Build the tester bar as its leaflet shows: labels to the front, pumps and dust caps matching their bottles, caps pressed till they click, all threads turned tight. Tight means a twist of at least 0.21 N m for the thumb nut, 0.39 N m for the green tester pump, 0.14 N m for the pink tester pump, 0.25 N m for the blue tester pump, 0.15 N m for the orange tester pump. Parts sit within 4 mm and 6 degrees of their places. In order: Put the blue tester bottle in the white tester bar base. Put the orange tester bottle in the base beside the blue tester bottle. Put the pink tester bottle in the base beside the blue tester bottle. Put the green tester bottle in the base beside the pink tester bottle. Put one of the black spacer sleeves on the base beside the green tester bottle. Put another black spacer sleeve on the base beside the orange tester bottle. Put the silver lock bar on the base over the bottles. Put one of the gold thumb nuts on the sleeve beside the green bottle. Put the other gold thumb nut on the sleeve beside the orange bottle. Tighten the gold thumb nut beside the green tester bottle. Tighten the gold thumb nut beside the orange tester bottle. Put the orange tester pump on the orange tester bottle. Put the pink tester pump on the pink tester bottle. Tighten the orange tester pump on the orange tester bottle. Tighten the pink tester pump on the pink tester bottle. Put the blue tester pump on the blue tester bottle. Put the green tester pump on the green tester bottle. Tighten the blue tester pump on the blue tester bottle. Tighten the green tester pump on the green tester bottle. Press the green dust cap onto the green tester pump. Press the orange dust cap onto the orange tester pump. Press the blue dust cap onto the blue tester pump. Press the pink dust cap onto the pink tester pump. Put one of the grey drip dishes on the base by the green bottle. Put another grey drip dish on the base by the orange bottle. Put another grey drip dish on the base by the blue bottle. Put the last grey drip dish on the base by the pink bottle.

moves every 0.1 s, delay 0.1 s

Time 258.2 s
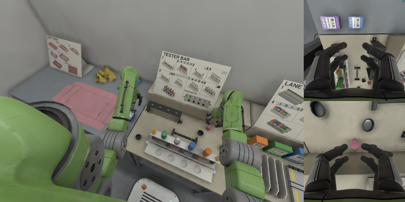C552 R602690349500600500409500541030t518478646i518524646m482524646r482476646e573614279 L475663366500600500545500589037t519527646i518474646m482474646r482526647e464619292

R499508498t500501500i500499500m500498500r500502500
Rt500505499i500493498m500493498r500507498
Rt500497502i500503502m500503502r500496502
Rt500498501
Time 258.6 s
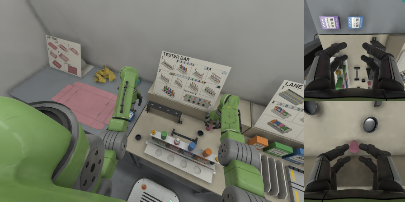C552 R602696348500600500409500541022t518481646i518519645m482519645r482482645e573615278 L475663365500600500545500589037t519527646i518474646m482474646r482526647e464619291

hold
hold
Ri500501500m500501500
R500503498
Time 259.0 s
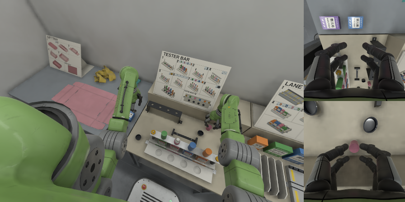C552 R602696348500600500409500541026t518479647i518521647m482521647r482479647e573615278 L475664365500600500545500589037t519527646i518474646m482474646r482526647e464619291

R500511498
R500517498
R500520499
R500517499
